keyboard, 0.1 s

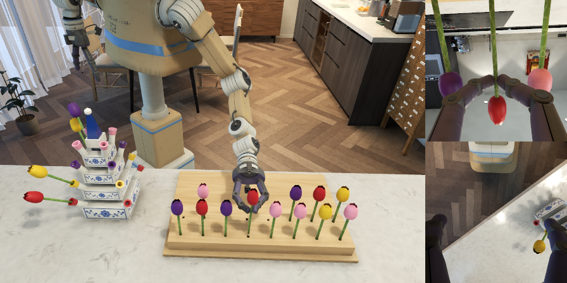R -441 374 963, 0 100 0, 73 0 -69, 126, tips 0 -74 146, 0 74 147. L 97 563 507, -3 9 -100, 100 0 -3, 1, tips 0 9 146, 0 -9 147. Base. Camera 714, 0 57 82, 100 0 0

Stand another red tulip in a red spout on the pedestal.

L> a2 r6 w14 x1
